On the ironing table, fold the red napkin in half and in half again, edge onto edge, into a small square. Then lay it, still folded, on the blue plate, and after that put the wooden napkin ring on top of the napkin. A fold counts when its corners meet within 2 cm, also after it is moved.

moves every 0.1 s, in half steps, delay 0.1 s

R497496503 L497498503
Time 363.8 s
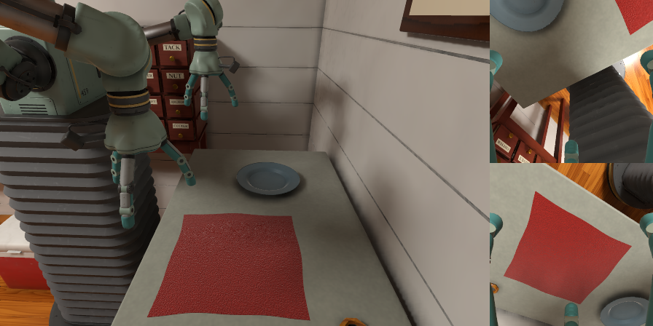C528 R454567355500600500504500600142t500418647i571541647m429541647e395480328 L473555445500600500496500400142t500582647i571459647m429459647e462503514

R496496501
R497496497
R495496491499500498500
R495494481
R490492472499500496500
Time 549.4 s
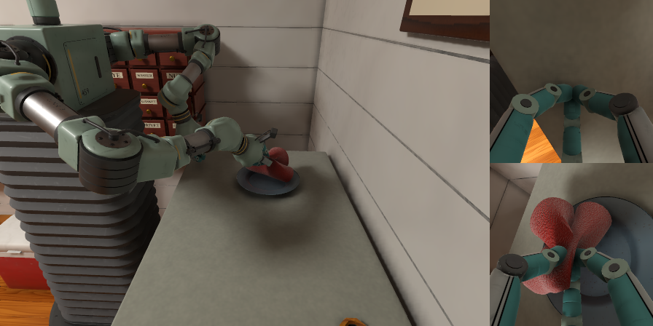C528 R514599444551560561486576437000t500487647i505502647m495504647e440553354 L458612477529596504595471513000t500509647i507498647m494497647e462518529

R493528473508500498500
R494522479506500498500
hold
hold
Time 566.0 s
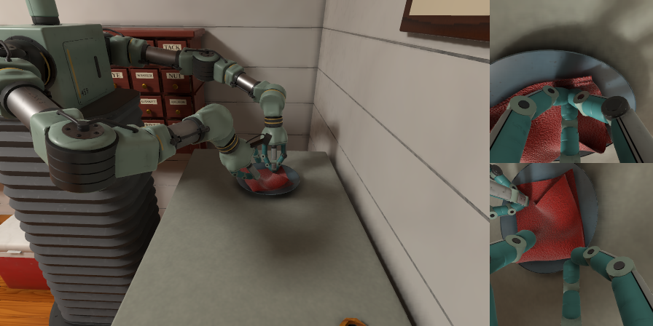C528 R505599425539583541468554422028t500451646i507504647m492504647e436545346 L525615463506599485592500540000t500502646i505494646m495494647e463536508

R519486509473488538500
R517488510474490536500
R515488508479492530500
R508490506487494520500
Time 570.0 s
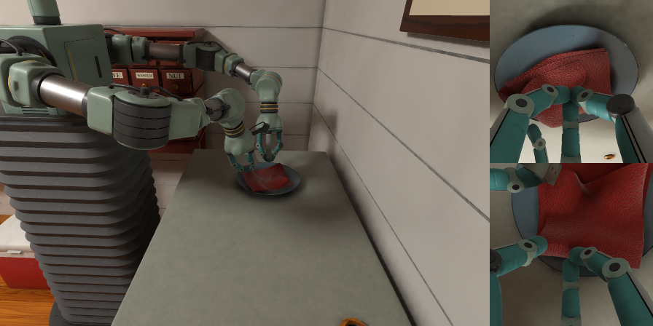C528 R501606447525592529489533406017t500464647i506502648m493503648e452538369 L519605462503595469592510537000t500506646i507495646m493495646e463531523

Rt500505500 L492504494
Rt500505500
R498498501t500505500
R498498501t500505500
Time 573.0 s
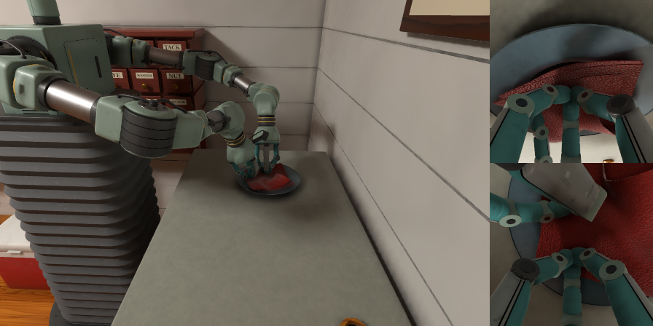C528 R503614451528591530493533406000t500495647i505503649m496504649e452544373 L517615459501594466591513540000t500506646i507495646m493495646e463538520

hold
R498500501 Lm504502498
R498502501
R498504501
R498506501
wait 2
R496504499
R496506499
hold
Rm536478464
L496500501
L496502501
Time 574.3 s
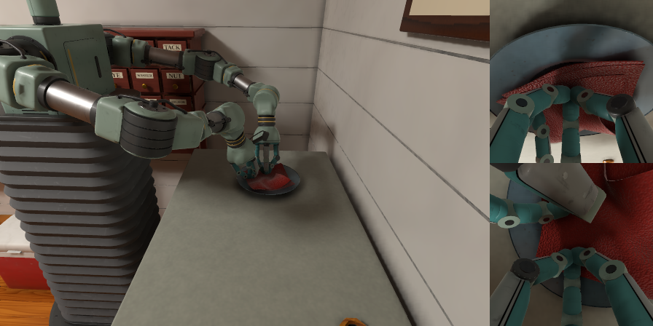C528 R503614451528591530493534406000t500495647i506503649m496503649e452545373 L517615459501594466591513540000t500506646i507495646m493495646e463538520

hold
L498502501
Lt500491497i492505496m508505496
Lt500481490i480512486m520512485
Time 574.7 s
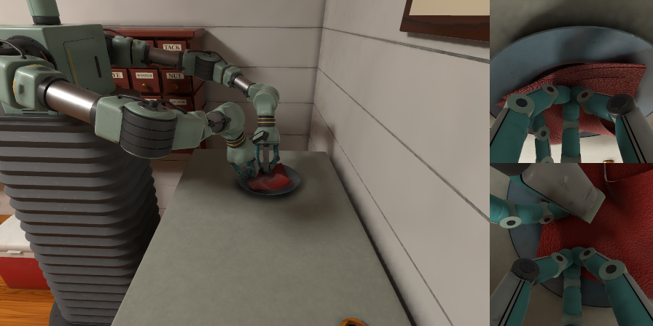C528 R503614451528591530493534406000t500495647i506503649m496503649e452545373 L517615459501594466591513540000t500506646i507495646m493495646e463539520

Lt500473482i471517474m530518473
Lt500472480i470519472m531519471
hold
Lt500473481i470520473
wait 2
Lm531520472
L496500501
hold
L496502501
hold
L496502499
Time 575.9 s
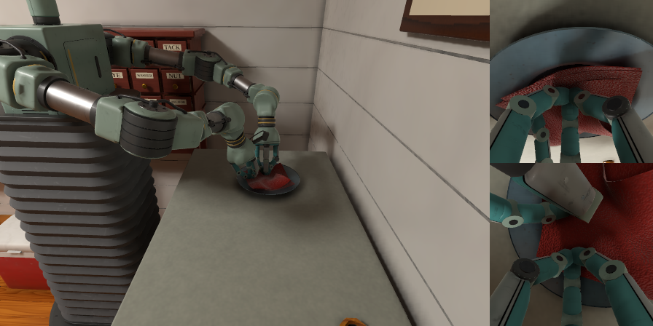C528 R503614451528591530493534406000t500495647i506503649m496503649e452545373 L517616459501594466591513540000t500503646i505495646m495495646e463539520

Li470520472
hold
L496502501
hold
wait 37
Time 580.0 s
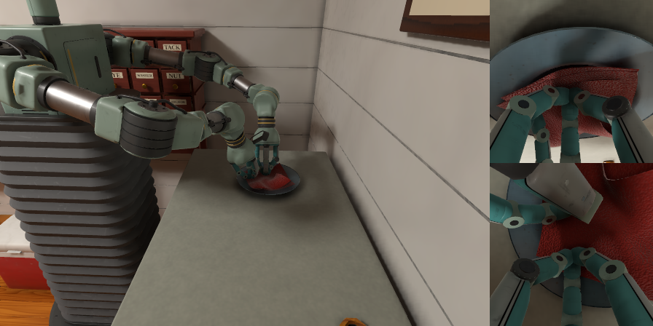C528 R503614451528591530493534406000t500495647i506503649m496503649e452545373 L517616458501594466591513540000t500503646i505495646m495495646e463539520

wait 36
R498486501
R497474497
R502462483
R507458465
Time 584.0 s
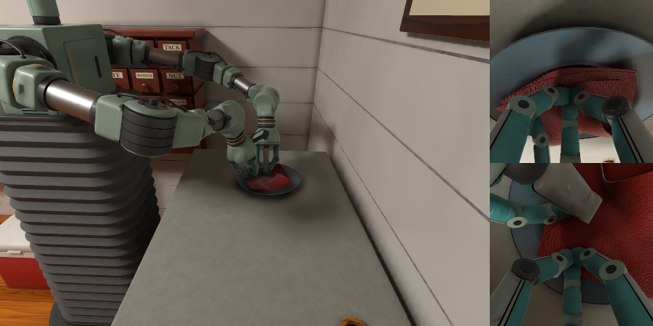C528 R503612450528591530493533406000t500495647i505503649m496504649e452544373 L517616458501594466591513540000t500503646i505495646m495495646e463539520

R512466445501500502500
R517478433
R518488427501502502500t500500499i499499498m501499498
R516496429i499499497m500499498
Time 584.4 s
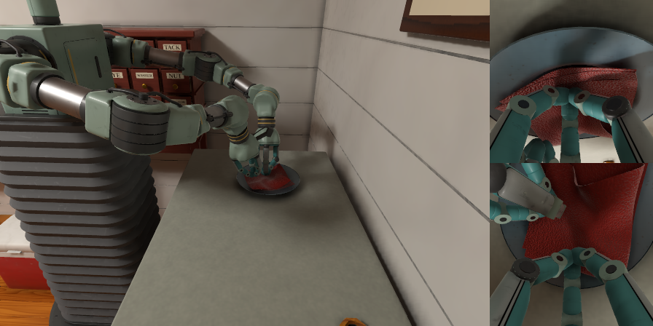C528 R506608441527591530492533406000t500495647i505503649m496504649e451540367 L517616458501594466591513540000t500503646i505495646m495495646e463539520

R514508443t500500499i500499497
R509520458498500501500t500505497i494495495m506496495
R504526476
R501524489t500510496i484490492m515490492
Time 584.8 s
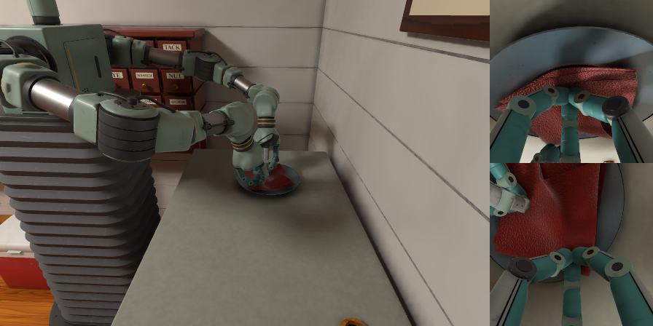C528 R508609432527592530491533406000t500494647i507504648m494505648e448540362 L517616458501594466591513540000t500503646i505495646m495495646e463539520

R499516496500500500500t500519489i472483481m527483481
Rt500528481i463478467m537478467
Rt500529480i463478465m537478465
hold
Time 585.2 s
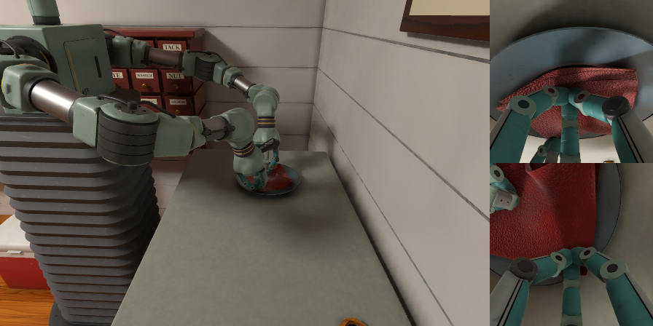C528 R508612431527592530492533406000t500494647i506502648m496503648e447542361 L517616458501594466591513540000t500503646i505495646m495495646e463539520

Ri462479465
hold
hold
Ri462479464
hold
hold
R498502501
R498504501
hold
hold
hold
R496504501
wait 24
L499500504
L502500508
L505500509
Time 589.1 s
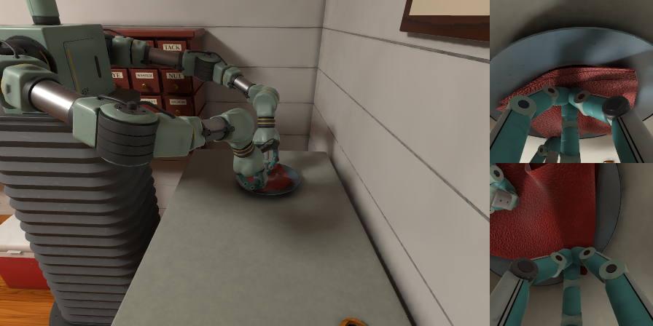C528 R508612431527591530492533406000t500494647i506502649m496503648e447542361 L517616458501594466591513540000t500503646i505495646m495495646e463539520

L505500511
L507500512
L508500514
L508500514
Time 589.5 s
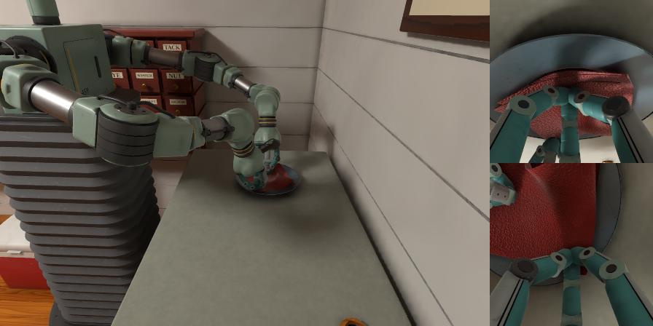C528 R508612431527591530492533406000t500494647i506502649m496503648e447542361 L518616460501594466591513540000t500503646i505494646m495495646e463540520

L506500515m531520471
hold
hold
L500502506
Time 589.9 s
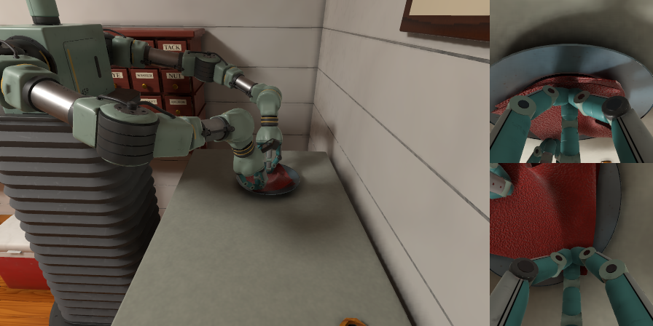C528 R508612431527591530492533406000t500494647i506502649m496503648e447542361 L520616461501594466591513540000t500503646i505494646m495495646e463540519

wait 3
R498506501
hold
R496504501
hold
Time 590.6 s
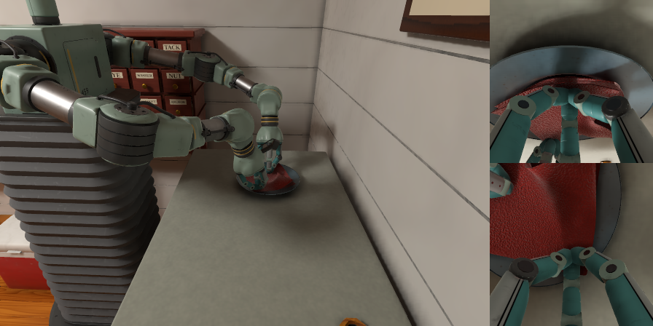C528 R508612431527591530492533406000t500494647i506502649m496503648e447542361 L520616461501594465591514540000t500502646i505494646m495494646e463540519

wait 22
R496494501
R498484501 L497500505
R498468499 L497492505
R499454496500502500500 L498484507
R499450488499508502500 L497470505
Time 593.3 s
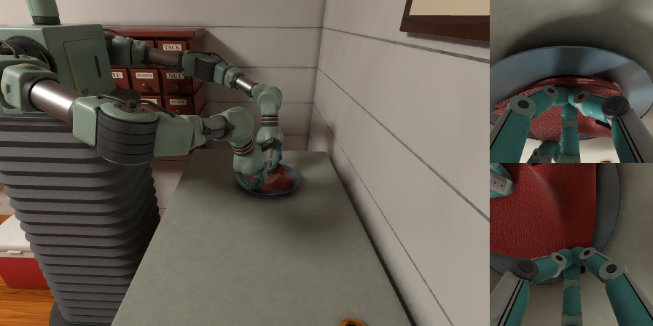C528 R508611431527592530491533406000t500495647i506502649m496503648e447541361 L520616462501594466591513540000t500503646i505494646m495494646e463540519

R499452480497518505500 L498458507501502498500
R497456468496526507500 L503454512507506494500
R499456457496532509500t500502499i497499497m502498497 L511458520514512490500
R500458452494536510500t500501499i497500497m501499497 L518462528520516489500
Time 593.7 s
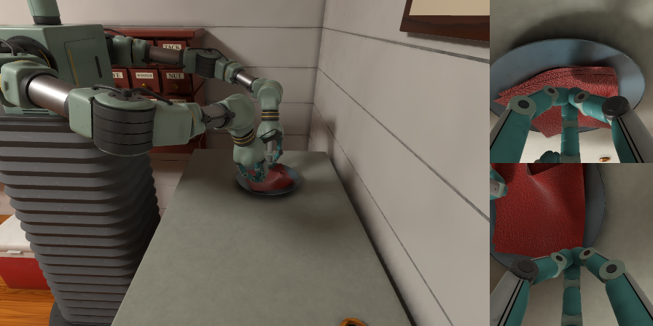C528 R509603428527593527483532407000t500495647i506502649m496503648e447536359 L521611463502594467591512539000t500503646i505495646m495495646e463536521

R500462454494534510500m502499497 L523462533521518486500t500477483i473518476m528518475
R498468461496530509500t500508496i489495493m511494493 L524464537523518486500t500483488i479514483m522514483
R498474469498524507500t500505497i493497496m507496496 L524466537521518486500t500490493i487509491m514509490
R497482482 L519472532520516489500t500496497i495504497m506504496
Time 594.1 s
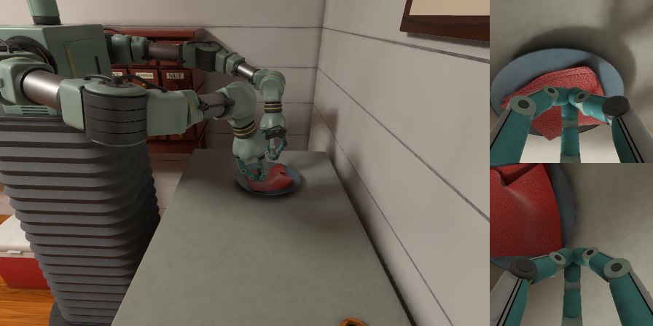C528 R509597420526595519464528411000t500494647i507504648m494505648e446531357 L525605468506597477595501531000t500503646i505495646m494495646e464530520

R498488492t500503498 L513476525516512491500t500499498i499501498m502501498
R498494499498502501500 L506484515i498501498
L502490508505504497500
Rt500504498
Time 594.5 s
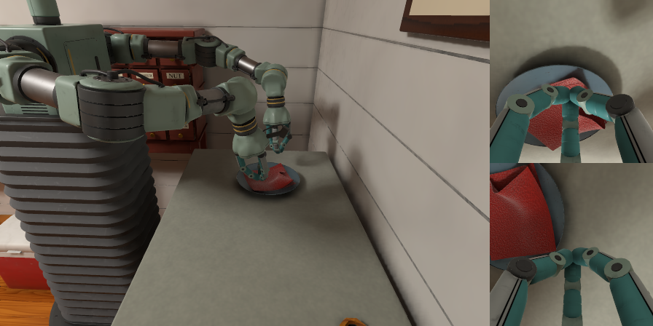C528 R509595417526595517457527414000t500494646i507504648m494505648e446529356 L528601473510599486597493523000t500506646i507494646m493495646e464526518

hold
Ri494497496m506496496
hold
Li497502499
Rm505496497 L495498503498498501500
L495506512491492505500
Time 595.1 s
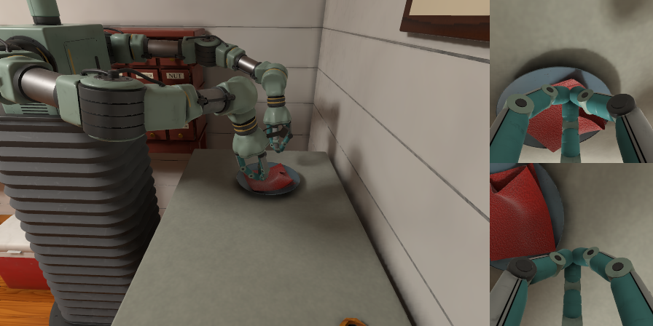C528 R509595417526595516457526413000t500494646i507505648m494505647e446529356 L529601473511599487597492522000t500506646i507494646m493495646e464526518

L494514522484482509500
L493524535474474511500
Rt500503498i494497497 L492526539470470512500t500497499m504502499
L492528539467468515500
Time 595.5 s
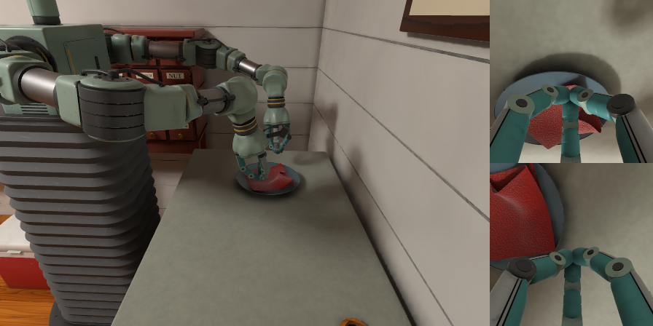C528 R509595417526595516457526413000t500494646i507505648m494505647e446529356 L528604476508597478595499533000t500506646i507494646m493495646e464528522

L491528536467468515500
L492536533466468513500m504503498
L493544529468470513500t500496498
L493552520472476510500
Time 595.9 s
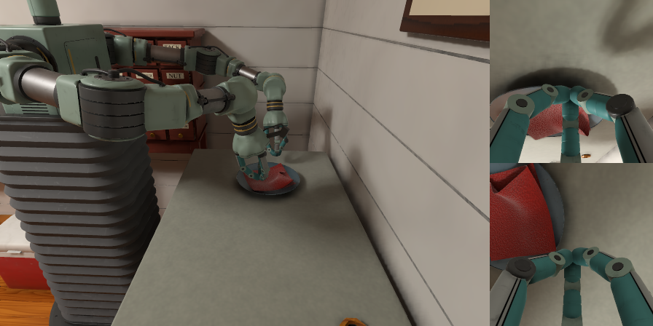C528 R509595417526595516457526413000t500494646i507504648m494505647e446529356 L528609481505592461587515548000t500506646i507495646m493495647e461536531

L493552512477480506500
L493536506485488504500
L495518503i497503498
hold
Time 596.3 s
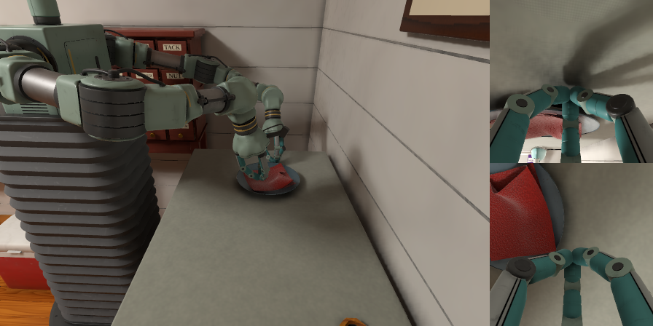C528 R509595417526595516457526413000t500494646i507504648m494505647e446529356 L527617483506587451580525554000t500506646i507495646m493495647e459545534

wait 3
Rm505497497
L496496499i496502498
L495496497
hold
hold
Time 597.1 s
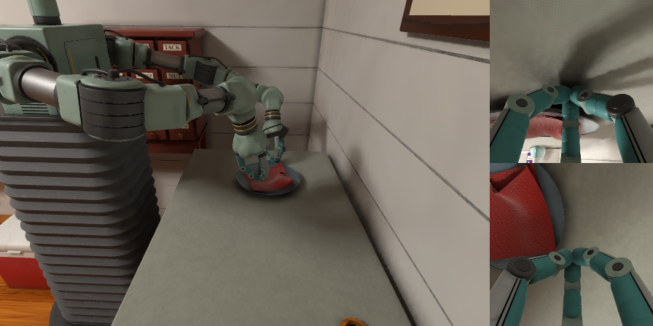C528 R509595417526595516457526413000t500494646i507504648m494505647e446529356 L528618483506587450580526554000t500506646i507495646m493495647e459546534

hold
hold
L503494497499490498500
L512492497499478498500i496503498
L517492495499472498500
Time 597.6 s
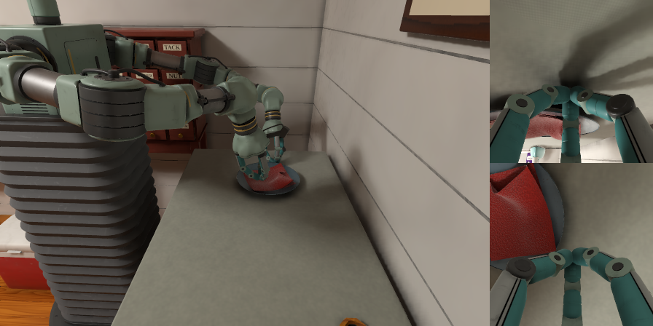C528 R509595417526595516457526413000t500494646i507504648m494505647e446529356 L528618483507587450580525555000t500506646i507495646m493495647e459546534

L517492495500472500500
L512494497
L505496497500490500500
hold
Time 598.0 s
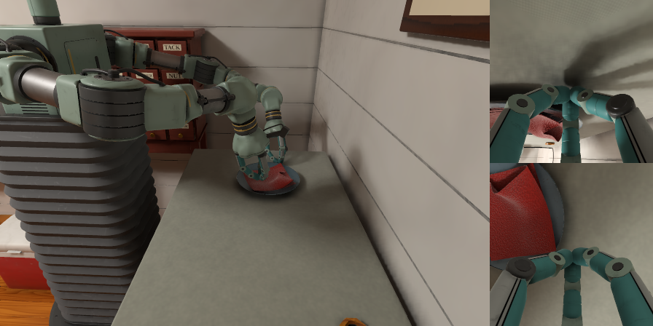C528 R509595417526595516457526413000t500494646i507504648m494505647e446529356 L531617482514586452571525566000t500506646i507495646m493495647e459545534

hold
L494496502
L494496502
L492496502500494500500
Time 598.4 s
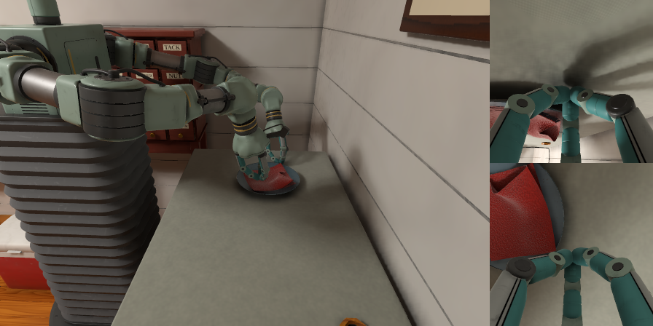C528 R509595417526595516457526413000t500494646i507504648m494505647e446529356 L532617482515586452569525567000t500506646i507495646m493495647e459545534

L488496503502484499500
L483496505502474499500
L478496504501466498500
L474496505499460498500
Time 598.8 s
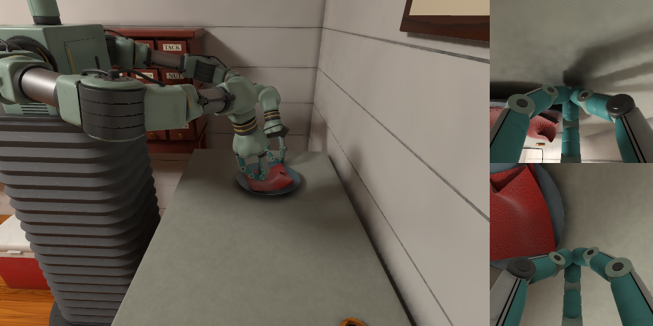C528 R509595417526595516457526413000t500494646i507504648m494505647e446529356 L531617482519587454564525572000t500506646i507495646m493495647e458545538

L474496505500458500500
L474496505498460501500
L478496502498464501500
L484496502498472501500
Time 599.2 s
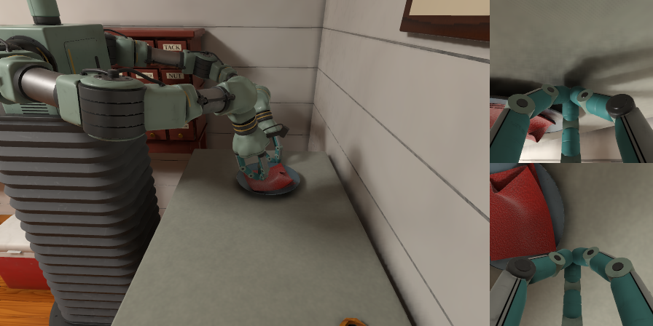C528 R509595417526595516457526413000t500494646i507504648m494505647e446529356 L528617483529587460547524585000t500506646i507495646m493495647e456542546

hold
hold
hold
hold
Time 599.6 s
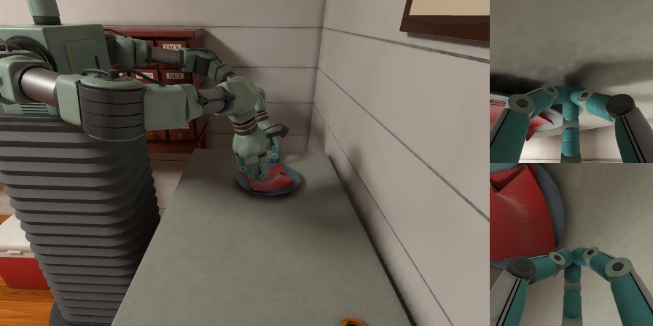C528 R509595417526595516457526413000t500494646i507504648m494505647e446529356 L526617484534586463536525590000t500506646i507495646m493495647e455540548

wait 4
L498498501
hold
hold
hold
R503500505505508503500 L496480501504510499500
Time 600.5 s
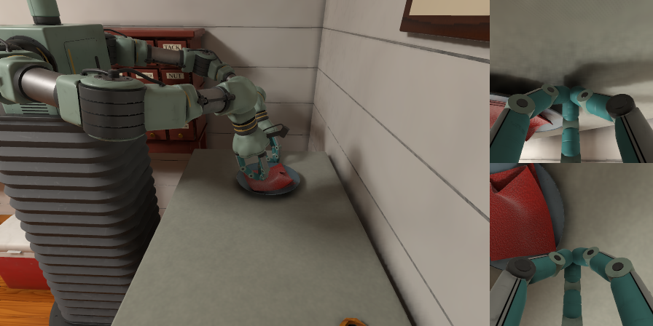C528 R509595417526595516457526413000t500494646i507504648m494505647e446529356 L527617484533586463536525590000t500506646i507495646m493495647e455540548

R512502513508516508500 L496464499506520498500
R520506521513524511500 L498444492510530497500
R528506526516530514500 L500438484512536497500
R529508530519534516500 L500448477514540492500
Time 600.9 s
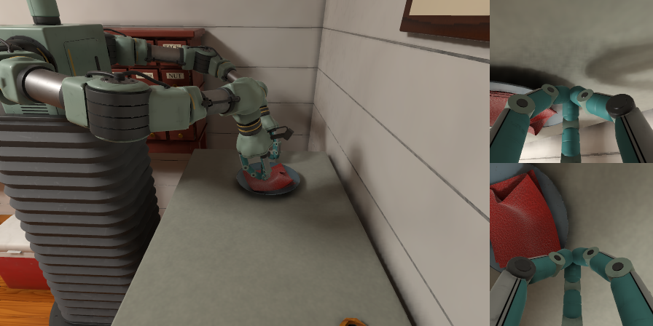C528 R511596420523595519448528419000t500494646i507504648m494505647e447530358 L526612483530588462546521586000t500506646i507495646m493495647e456537548

R531508529519536516500 L500466475516542490500
R529510532521536515500 L497482472517542487500
R531508531521536515500 L497488468517542487500
R531508529519538516500 L496490464517540487500
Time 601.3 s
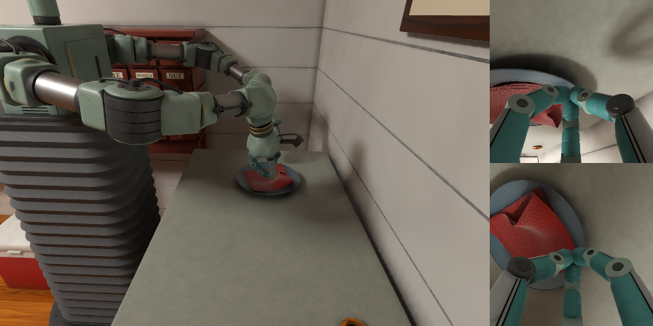C528 R517598425519595525431531435000t500494646i507504648m494505647e450534365 L527606479526589464566511574000t500506646i507495646m493495647e458533544

R531508531519536516500 L499488459517540487500
R531508529519536516500 L499488459517540485500
R529508530521536515500 L499488457517542485500
R526508526521536515500 L497490459517542487500
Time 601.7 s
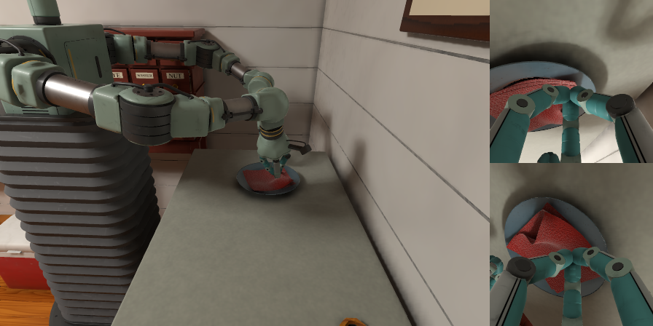C528 R522600430515593532416529455000t500494646i507504648m494505647e453537372 L527605472525591466582498557000t500506646i507495646m493495647e460531537

R521506523519536516500 L498490461517540487500
R518510522516534514500 L497492466515540488500
R518518522516530512500 L498498469515538488500
R519536524510520508500 L498520469512530491500
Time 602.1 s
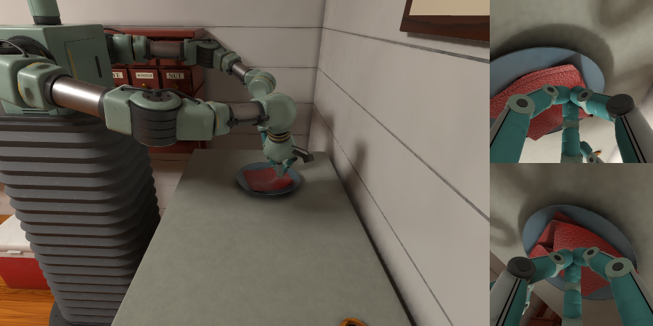C528 R527602434514591539406525476000t500494646i507504648m494505647e455541379 L527604466524592469593488535000t500506646i507495646m493495647e462529531

R517552526 L498540463
R511558524502504501500 L498552469503508497500
R505548517 L498546478
R500530508 L495530491
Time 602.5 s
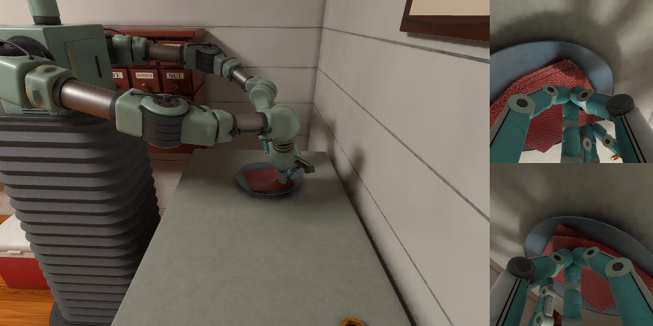C528 R530610438514590542404523483000t500494646i507504648m494505647e456545388 L528611461524593471596483524000t500506646i507495646m493495647e463532524

R497512503 L495514497
Rt500513493i479488488m520487488
Rt500523486i468481475m531481475 Lt500494498
Rt500528481i463479466m536478467 Lt500485493i485510490m516510489
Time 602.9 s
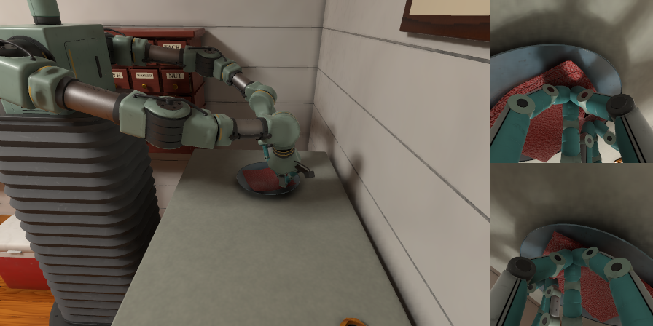C528 R531613439514590542404523483000t500494646i506503648m495504647e456547391 L527614460524593471596483524000t500506646i507495646m493495647e463535522

Rm536479466 Lt500475485i474516479m527516478
Ri463479466 Lt500472480i469519472m532519471
Lt500472480
R492494500m536478466 Lm531520471
Rt500528481i462479465
hold
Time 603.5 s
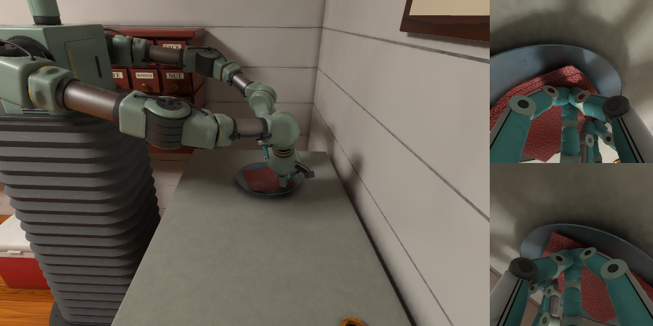C528 R530613439514590542404523483000t500495646i506503648m496504648e456547391 L527614460524593471596483524000t500503646i505495645m495495646e463535522

Rm536478465
Lt500477483i473518476m528518475
Lt500483488i480514484m521514483
Lt500490493i487509491m514509490
Lt500496497i495504497m506504496
Lt500499498i499501499m502501498
Lt500496498i498502499m503502498
R494500500 Lt500486493i486509491m515509490
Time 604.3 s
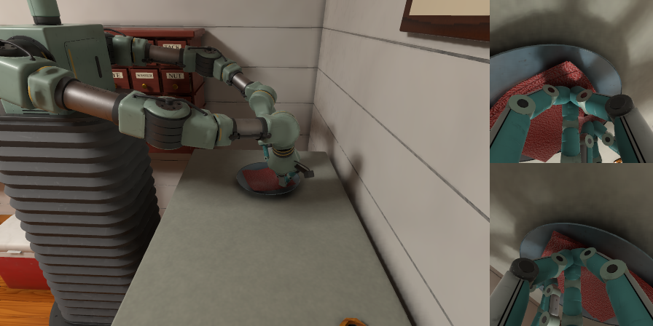C528 R530613439514590542404523483000t500495646i506503649m496504648e456547390 L528614460524593471596483524000t500506646i506495646m493495646e463535522

R494502500 Lt500476486i475515479m526516479
R494504500 Lt500472481i470519472m531519472
R494506500
Lm530519472
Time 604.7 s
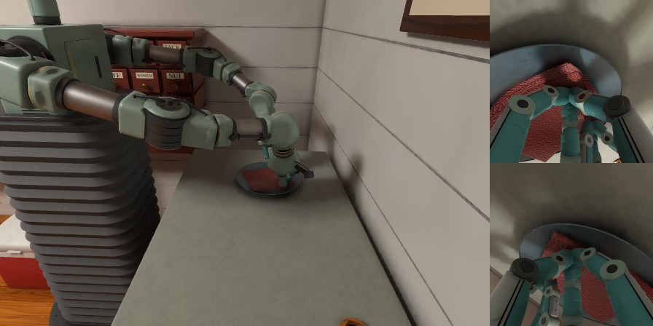C528 R530613439515590542404523483000t500495646i505503649m496504648e456548390 L527614460524593471596483524000t500503646i505495645m494495646e463535522

hold
Lt500476481i471519473
Lt500481486i477515480m524515480
Lt500487491i484511488m517511487
Lt500493495i491506494m509506494
R494506500 Lt500499499i499501499m502501499
Lt500491496i492505495m509505495
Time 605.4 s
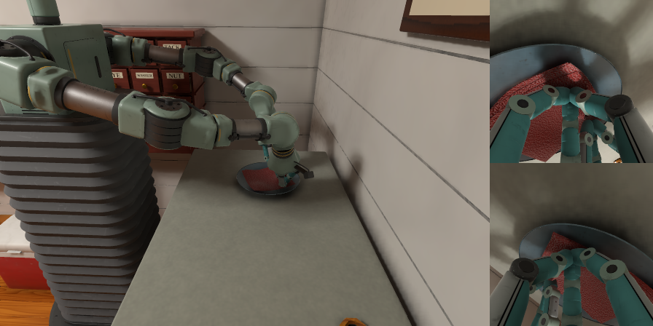C528 R530613439515590542404523483000t500495647i505503649m495504648e456548391 L527614460524593471596483524000t500505646i506495646m494495646e463536522

R494504500 Lt500481488i480513484m521512483
Lt500472480i470518472m531518471
Lt500473481i470519473m530519472
hold
Lm530519473
Lt500476482
Lt500482487i477515481m523515481
Lt500488491i485510488m516510488
Lt500495496i492505495m508505495
Lt500500499i499501499m501501499
hold
Lm502501499
Lt500488494i489507493m512507492
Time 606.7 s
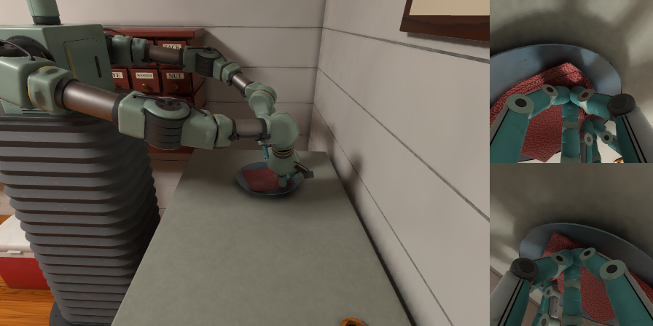C528 R530613439515590542404523483000t500495647i505503649m495504648e456548391 L527614460524593471596483524000t500506646i507494645m493495646e463535522

Lt500500501i504498502m497499501
Lt500499501i500501502m501501501
Lt500498500
Lt500496500i497503500
Lt500495500i496504500m504503500
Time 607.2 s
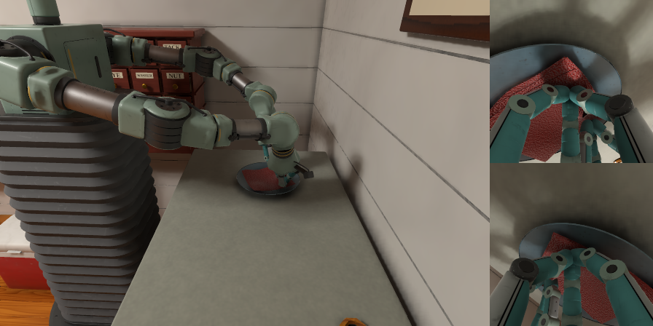C528 R530613439515590542404523483000t500495647i505503649m495504648e456548391 L527614460524593471596483524000t500506647i507494647m492494647e463535522

Lt500495499i495504499m505504499
Li495505499m506504499
Lt500495497i494505497m507505497
Lt500484491i483512488m518512488
Lt500474483i471518475m529518475
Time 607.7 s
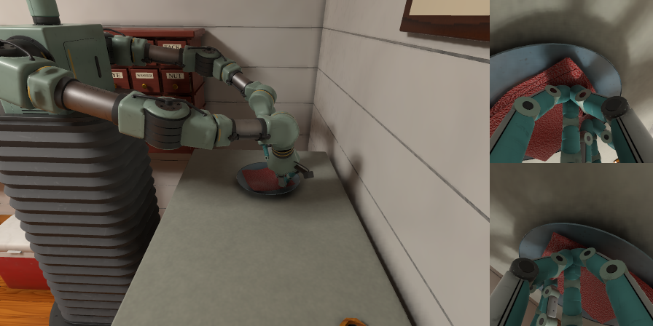C528 R530613439515590542404523483000t500495647i505503649m495504648e456548391 L527614460524593471596483524000t500506648i506495649m493495649e463535522

Lt500468478i465522466m535521466
Lt500469478
L498498499
L498500499
hold
L496502501
hold
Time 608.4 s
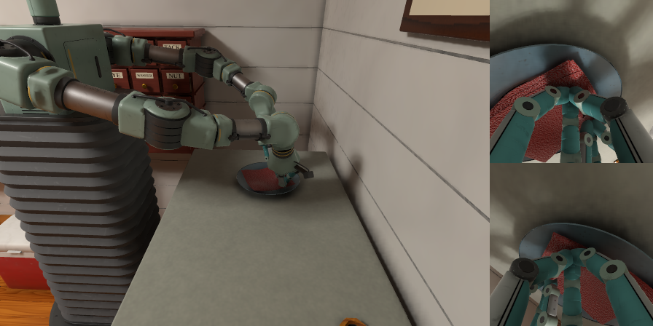C528 R530613439515590542404523483000t500495647i505503649m495504648e456548391 L527614460524593471596483524000t500504648i504495648m494496648e463536521

L495502503
L495502505
L494500510
L493500512i467522467
L493500514
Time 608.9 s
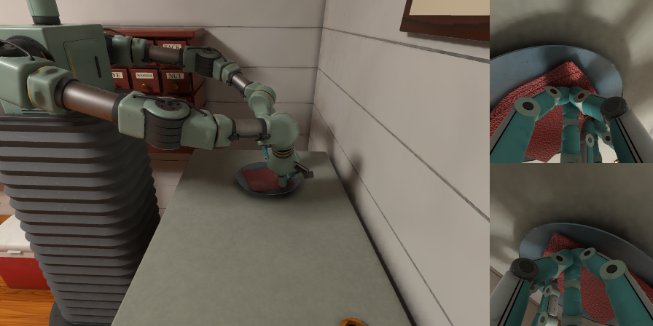C528 R530613439515590542404523483000t500495647i505503649m495504648e456548391 L527614461524593471596483524000t500504648i504495648m494496648e463536522

L493502514
L495502512
hold
hold
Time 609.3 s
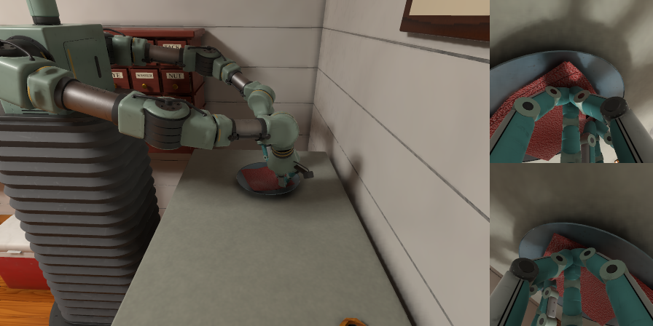C528 R530613439515590542404523483000t500495647i505503649m495504648e456548391 L526614462524592470596483524000t500504648i504495647m494496648e463535524

R495506497
hold
R495504497
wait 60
R495506497
R495504497
hold
L498502507
L496500509
R495506497 L493500512
